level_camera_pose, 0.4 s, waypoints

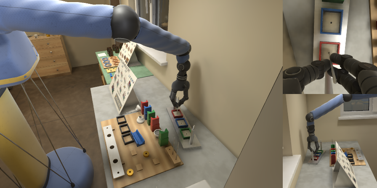R 217 623 828, -4 100 -5, -99 -5 -12, 0, tips 0 -9 176, 15 9 178, -15 5 178. Base. Camera 1471, -2 54 84, 100 4 0
R554656457496600495401495488000t500500500i500500500m500500500 B500500500

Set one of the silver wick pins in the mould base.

R554658457496600495401495488000t500503499i500497499m500498500
